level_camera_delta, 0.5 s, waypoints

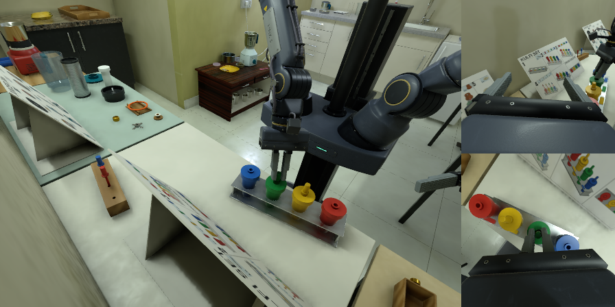R 145 400 402, 0 93 -36, -100 -1 0, 14. L 360 250 204, -98 7 -20, -17 35 92, 110. Base. Camera 1329, 3 64 77, 100 -5 0

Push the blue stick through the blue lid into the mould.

R500486500500500500511 L500500500
